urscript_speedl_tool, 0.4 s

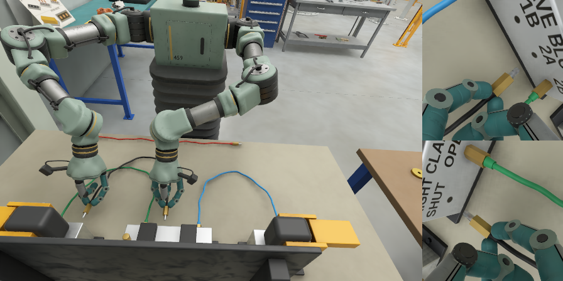R -314 572 312, -3 89 -45, 6 45 89, 16, tips 0 29 102, 10 1 144, -10 2 144. L -92 570 312, -1 90 -43, -3 -43 -90, 16, tips 0 -28 102, 11 -3 144, -9 -2 144. Base. Camera 1484, 5 69 72, 100 -7 0

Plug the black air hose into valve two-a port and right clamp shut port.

speedl(in_tool([0.004, -0.004, 0.014, 0.00, -0.02, -0.01]), a=5) # right
rq_move(252) # right
set_thumb([0.000, 0.000, 0.000]) # right
set_index([0.000, 0.000, 0.000]) # right
set_middle([0.000, 0.000, 0.000]) # right
speedl(in_tool([-0.004, 0.002, 0.012, 0.00, -0.02, 0.01]), a=5) # left
rq_move(254) # left
set_thumb([0.000, 0.000, 0.000]) # left
set_index([0.000, 0.000, 0.000]) # left
set_middle([0.000, 0.000, 0.000]) # left
set_base([0.000, 0.000, 0.000])
